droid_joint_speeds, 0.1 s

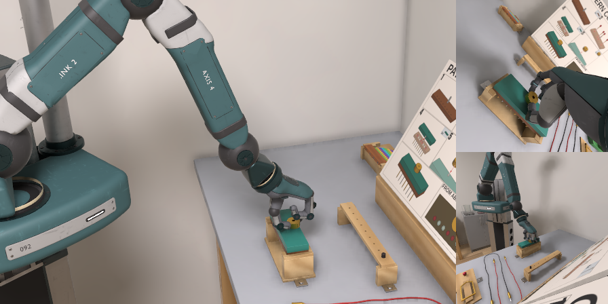R joints -66 44 117 -17 0, 262 488 75, 0 0 -100, 41 91 0, 8, tips 10 31 108, 24 64 108, 6 45 69. Torso joints 751. Base. Camera 1064 -379 837, -67 59 -44, 68 73 -6

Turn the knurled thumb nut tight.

[0.00, 0.00, 0.00, 0.00, 0.00, 1.00, 0.000, 0.000, 0.000, -0.019, 0.001, 0.002, 0.000, 0.000, 0.000, 0.000, 0.000, 0.000, 0.00]
